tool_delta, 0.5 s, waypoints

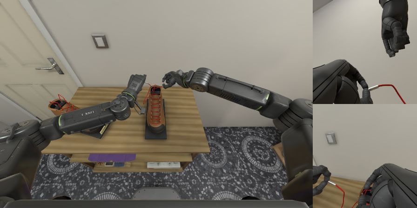R 30 376 442, -73 68 4, 1 -4 100, 6, tips 14 26 91, 15 53 92, 5 37 62, -8 33 55, -18 33 50. L -64 368 454, 13 53 84, -38 81 -45, 0, tips 14 -32 91, 16 -44 92, 5 -37 55, -9 -35 49, -18 -34 45. Base. Head 0 50. Camera 718, 0 77 64, 100 0 0

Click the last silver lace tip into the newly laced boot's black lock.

R515500541500500500501t500500500i500500500m500500500l500500500 L535511507514515509500t501497498i501505497m500500500r500500500l501501501 B500500500 E500500
